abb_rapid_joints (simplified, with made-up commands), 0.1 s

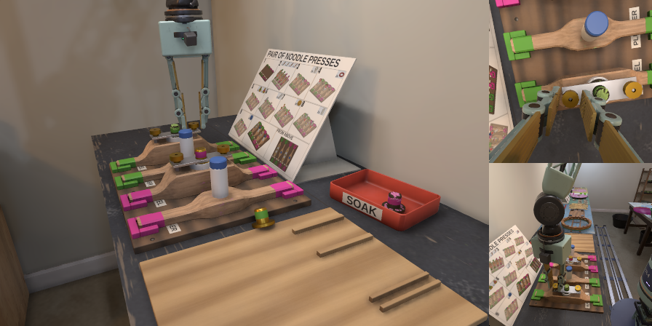R joints -16 37 121 0 23 122, 649 176 99, 0 0 -100, -96 28 0, 35. Torso joints 146. Camera 398 -697 329, 38 85 -37, 90 -42 -3
MoveAbsJ [-15.9,36.6,121.0,0.1,22.5,122.1], v10, fine, tool0;
g_MoveTo 35.0;
Set_torso [146.0];

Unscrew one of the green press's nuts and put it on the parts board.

MoveAbsJ [-15.9,36.6,121.0,0.2,22.5,140.8], v10, fine, tool0;
